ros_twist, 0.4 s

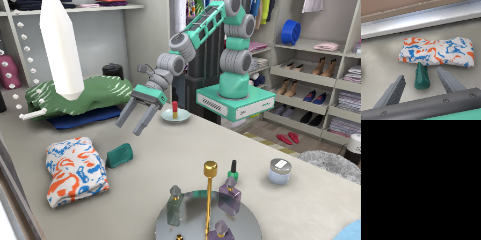R 237 -633 97, 23 -77 -59, -96 -29 0, 75. Camera 911 -883 475, -74 49 -45, 56 83 -1

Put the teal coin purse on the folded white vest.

twist: {linear: {x: 0.002, y: 0.023, z: -0.037}, angular: {x: 0.01, y: 0.01, z: -0.02}}
gripper: {position: 0.079}
